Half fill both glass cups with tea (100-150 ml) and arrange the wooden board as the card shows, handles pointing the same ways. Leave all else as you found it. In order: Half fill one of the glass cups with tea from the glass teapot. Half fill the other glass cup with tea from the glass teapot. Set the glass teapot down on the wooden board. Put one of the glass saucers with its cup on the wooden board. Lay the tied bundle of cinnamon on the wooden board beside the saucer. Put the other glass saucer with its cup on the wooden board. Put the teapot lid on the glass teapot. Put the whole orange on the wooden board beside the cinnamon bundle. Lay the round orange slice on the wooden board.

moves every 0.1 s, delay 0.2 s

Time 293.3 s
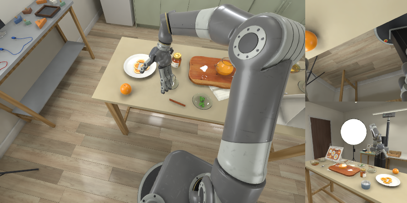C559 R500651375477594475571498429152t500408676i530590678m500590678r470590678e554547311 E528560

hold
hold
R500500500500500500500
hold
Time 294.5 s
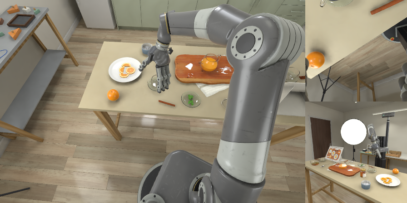C559 R498651377475594477567500426152t500408676i530590678m500590678r470590678e552547311 E528560

R501500500 B500500427
B500500428
R500500500500501500500 B500500432
B500500439
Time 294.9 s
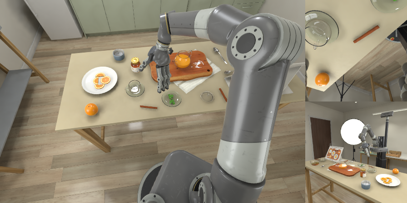C559 R498651377475594477567500426152t500408676i530590678m500590678r470590678e552547311 E528560

B500500448
R499499499 B500500459
B500500471
R499500499 B500500485
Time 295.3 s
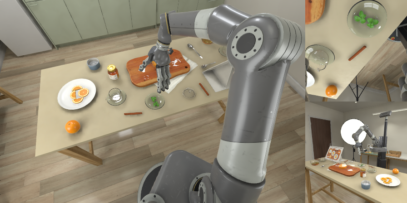C559 R498651377474594477566500425152t500408676i530590678m500590678r470590678e553547311 E528560

R498500499500499500500 B502500497
B508500503
B517500506
B527500509
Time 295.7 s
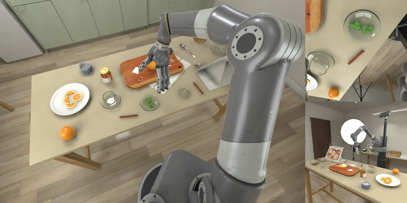C559 R498651377474594477567500426152t500408676i530590678m500590678r470590678e554547310 E528560

B536500511
B543501513
B550501515
B556501516
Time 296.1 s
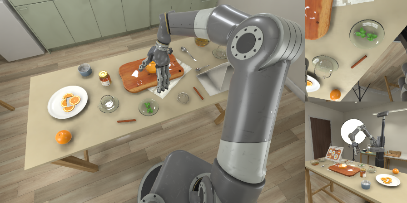C559 R498651377475594477567500426152t500408676i530590678m500590678r470590678e553547308 E528560

B561501517
B564501518
B566501519
B568501520
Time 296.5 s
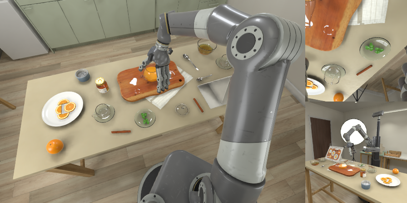C559 R498651377475594477567500426152t500408676i530590678m500590678r470590678e554547311 E528560

B568501520
B567501520
B564501519
B560501518
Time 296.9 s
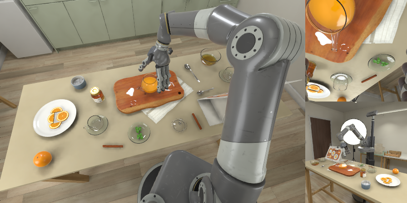C559 R498651377475594477567500426152t500408676i530590678m500590678r470590678e553547307 E528560

B555501516
B549501514
B542501512
B534501509
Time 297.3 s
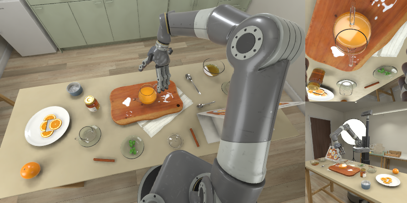C560 R498651377475594477567500426152t500408676i530590678m500590678r470590678e553547308 E528560

B526500506
B517500503
B507500502
hold
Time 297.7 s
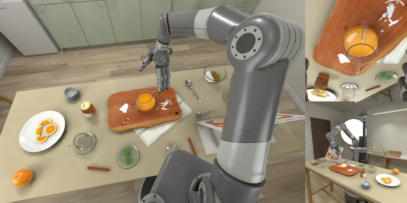C560 R498651377475594477567500426152t500408676i530590678m500590678r470590678e553547309 E528560

hold
hold
hold
R496505493500501500500t500506500i500494500m500494500r500494500
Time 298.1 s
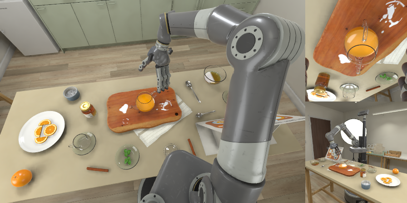C559 R498651377475594477567500426152t500408676i530590678m500590678r470590678e554547311 E528560

R490511484500502500500t500508502i500498501m500498501r500498501
R484521475500503500500t500512504i500494502m500494502r500494502
R482531471500504500500t500502499i500496499m500496499r500496499
R485542475500504500500t500500498i500498499m500498499r500498499
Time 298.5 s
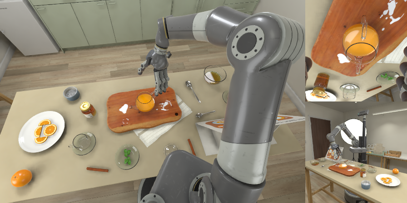C559 R495655372474594477565500424150t500414677i530587679m500587679r470587679e553546310 E528560

R490548484t500498497i500499498m500499498r500499498
R496548492t500501498i500497499m500497499r500497499e500518518
R499543498t500503501i500498501m500498501r500498501e502520518
R501532500t500516503i500492502m500492502r500492502
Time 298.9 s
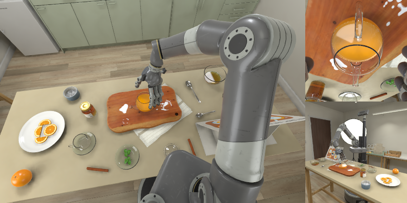C559 R489674363473594478562499422143t500416676i530582678m500582678r470582678e551548311 E528560

R500521500t500502501i500498500m500498500r500498500
R500512500t500508502i500494501m500494501r500494501
R501508500t500493498i500503499m500503499r500503499
R501504500t500495498
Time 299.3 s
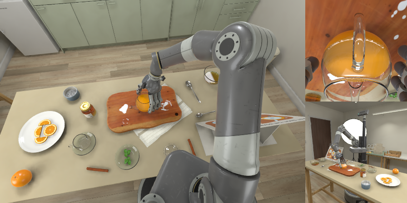C559 R489687363473594478562499422130t500424678i530577679m500577679r470577679e551555318 E528560

hold
hold
Rt500505500i500497500m500497500r500497500
Rt500513500i500489500m500489500r500489500
Ri500489500m500489500r500489500
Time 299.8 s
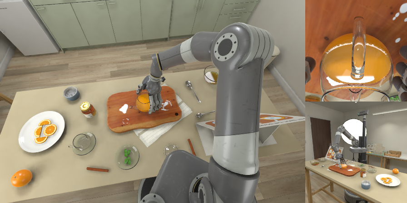C559 R489688363473594478562500422137t500419676i530579678m500579678r470579678e551556319 E528560

Ri500489500m500489500r500489500
Rt500504500i500489500m500489500r500489500
Rt500492500i500489500m500501500r500489500
Ri500489500r500489500
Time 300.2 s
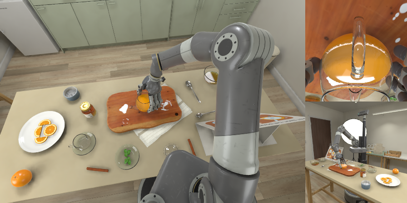C559 R489688363473594478562500422115t500430676i530567678m500568678r470567678e550556319 E528560

Ri500489500r500502500
Rt500509500i500499500m500497500r500499500
Rt500523501i500495500m500490501r500493500
Rt500534500i500489500m500484501r500485500
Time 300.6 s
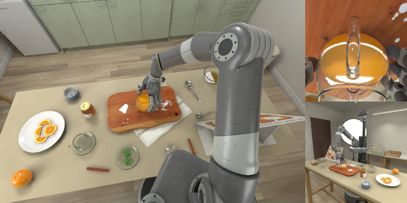C559 R489688363473594478562500422122t500424676i530556678m500569678r470559678e550556319 E528560

R500500499t500534499i500483499m500484501r500483500
Rt500536498i500479498m500481500r500479499
hold
hold
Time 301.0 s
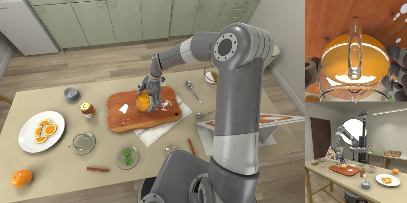C559 R489688363473594478562500422112t500430676i530556678m500565679r470559678e550556319 E528560

hold
R500493499
R500486499
R498476499501499500500
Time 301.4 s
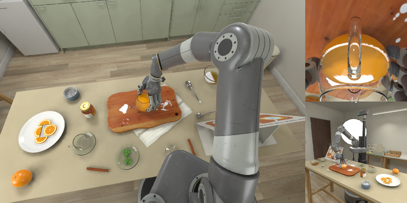C559 R489688363473594478562500422111t500430676i530556678m500564678r470559678e550556319 E528560

R496468496501497500500
R486467488501492499500
R476470479501487498500e488486487
R465477472502481498500
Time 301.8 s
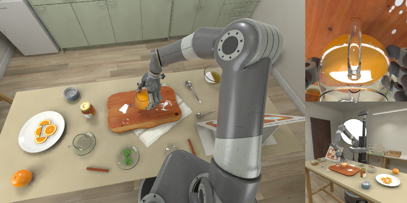C560 R488679362474594479564500423111t500430676i530556678m500564678r470559678e550551314 E528560

R460483469503477498500
R456488468503476498500
R454492469503476498500
R453496470503475498500
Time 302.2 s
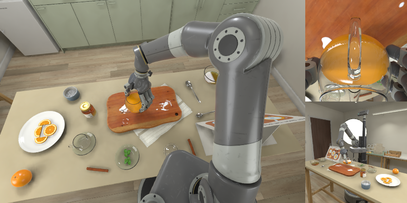C559 R474670350483596476582500443111t500430676i530556678m500564678r470559678e542546309 E528560

R452498471503475499500e468510502
R451498474503475500500
R451498476504475500500
R449498477504475501500
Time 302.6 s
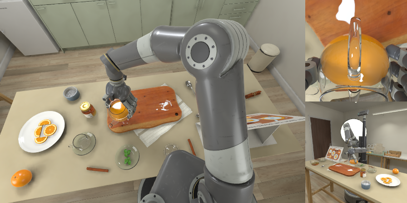C559 R454668337495597477598500478111t500430676i530556678m500564678r470559678e528547308 E528560

R448498478504475501500
R448498481504476501500
R448498483504476502500
R448498485504475502500
